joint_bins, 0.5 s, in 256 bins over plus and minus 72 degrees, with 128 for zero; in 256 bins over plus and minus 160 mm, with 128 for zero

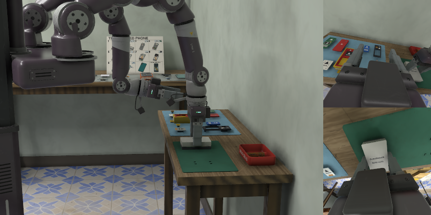R joints 9 57 27 80 -1 16 20, 462 -254 28, 0 0 -100, -47 -88 0, 57. L joints -27 52 52 77 1 -80 0, 526 -49 145, 88 -44 -19, -45 -89 0, 76. Torso joints 792. Base. Camera -394 -1396 467, 52 83 -22, 85 -53 0

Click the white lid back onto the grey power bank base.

128 133 127 124 127 128 129 128 128 128 127 127 128 129 128 206 128 128 128 128
